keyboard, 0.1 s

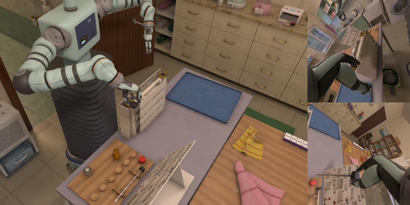R -54 714 734, 11 97 -21, 99 -9 12, 11, tips 13 23 105, 13 57 105, 5 38 53. L -7 799 1288, 0 100 0, -16 0 99, 66, tips 13 1 104, 18 -79 106, 3 -78 106. Base. Camera 1968, 3 69 72, 100 -4 0

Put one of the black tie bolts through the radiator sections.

R> d1 r9 w10 k1 q4 x11
